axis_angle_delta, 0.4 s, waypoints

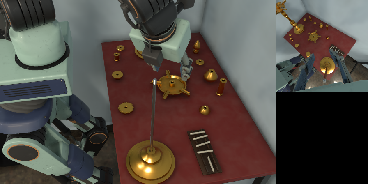R 350 -180 1049, 29 38 -88, 79 -61 0, 62. Base. Camera 193 -650 1466, 12 69 -71, 99 -17 0

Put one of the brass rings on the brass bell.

position: 9.1 11.4 -4.5; rotation: -0.34 0.22 0.91 6.7
base: 0.0 0.0 0.0
